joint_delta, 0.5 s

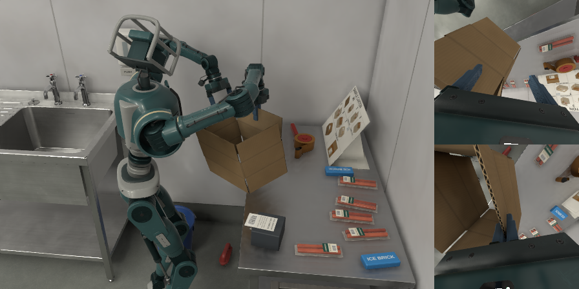R joints 112 11 -99 79 -71 91 -54, 485 -12 339, 4 -5 -100, 87 50 1, 3. L joints 133 62 -121 129 110 -57 2, 383 160 327, 22 -40 -89, 86 51 -1, 100. Torso joints 456. Base. Camera -29 -1547 1174, 18 84 -52, 97 -23 -2

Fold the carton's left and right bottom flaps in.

R499500500496501502496497 L498496500497500501501500 B530476480
